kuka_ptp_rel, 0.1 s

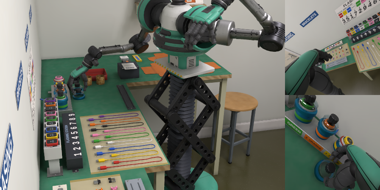R joints -8 41 -4 116 20 -66 33, 431 -322 849, -1 0 -100, 98 -18 -1, 49, tips 15 14 124, 24 78 125, 7 78 126, -10 40 66, -21 39 60. L joints 97 123 -49 119 111 -92 3, 236 476 1279, 0 0 -100, -100 0 0, 96, tips 15 12 123, 21 -106 124, 4 -106 125, -13 -107 122, -28 -104 102. Torso joints 328. Base. Camera 1032 1516 1634, -44 -81 -39, -88 48 0

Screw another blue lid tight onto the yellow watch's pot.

R: GRIP(45.1)
R: SET_index({index_x 0.0, index_y -1.1, index_z 0.0})
R: SET_middle({middle_x 0.0, middle_y -1.7, middle_z 1.0})
